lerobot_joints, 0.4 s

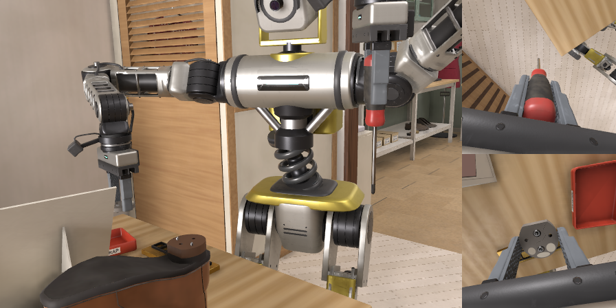R joints 112 84 -121 133 -95 81 -103, 301 -314 160, 0 0 -100, -47 -88 0, 51. L joints 149 45 -127 102 -51 93 157, 390 233 406, 0 -1 -100, -93 -38 0, 29. Torso joints 431. Base. Camera 1068 325 470, -88 -42 -21, -42 91 -4
{"right_j1.pos": 111.8, "right_j2.pos": 84.0, "right_j3.pos": -121.1, "right_j4.pos": 133.2, "right_j5.pos": -94.8, "right_j6.pos": 81.3, "right_j7.pos": -103.1, "right_grip.pos": 47, "left_j1.pos": 148.9, "left_j2.pos": 45.5, "left_j3.pos": -126.6, "left_j4.pos": 102.0, "left_j5.pos": -51.0, "left_j6.pos": 92.8, "left_j7.pos": 156.6, "left_grip.pos": 26, "t1.pos": 430.5, "forward.pos": 0.0, "left.pos": 0.0, "turn_left.pos": 0.0}

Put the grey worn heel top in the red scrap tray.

{"right_j1.pos": 105.6, "right_j2.pos": 102.2, "right_j3.pos": -122.8, "right_j4.pos": 130.1, "right_j5.pos": -104.0, "right_j6.pos": 78.7, "right_j7.pos": -119.6, "right_grip.pos": 40, "left_j1.pos": 148.9, "left_j2.pos": 45.4, "left_j3.pos": -126.6, "left_j4.pos": 102.0, "left_j5.pos": -51.0, "left_j6.pos": 92.9, "left_j7.pos": 156.6, "left_grip.pos": 0, "t1.pos": 430.6, "forward.pos": -0.1, "left.pos": 0.0, "turn_left.pos": 0.0}
